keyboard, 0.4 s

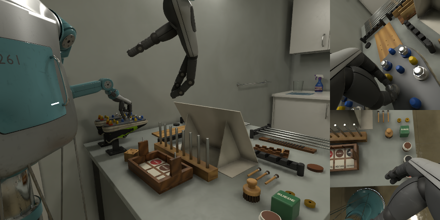R -20 -8 393, -69 65 32, 71 70 10, 96, tips 15 -12 123, 21 106 124, 4 106 125. L -240 230 1079, -1 100 0, -73 -1 -69, 3, tips 15 -34 124, 16 -59 125, 7 -44 66. Base. Camera 416, -1 18 98, 100 4 0

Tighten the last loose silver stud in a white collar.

L> d1 e48 x3 middle 0 -1 -3
